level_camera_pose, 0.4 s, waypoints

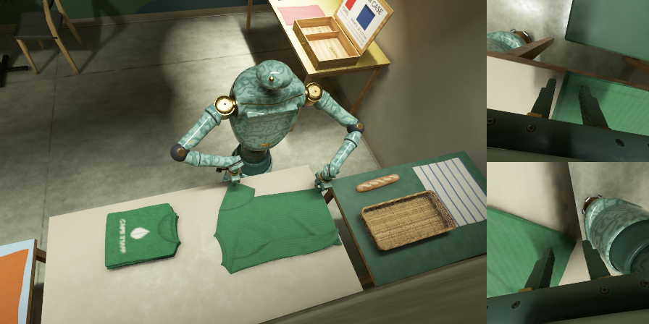R 51 1460 739, -1 100 0, -26 0 97, 43. L 561 1466 717, 0 100 0, 26 0 -96, 36. Base. Camera 2293, 7 86 51, 100 -8 0
R513865435499600500474500597043 L640866429500600500526500404036 B500500500

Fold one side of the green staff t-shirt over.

R513867435 L640868429
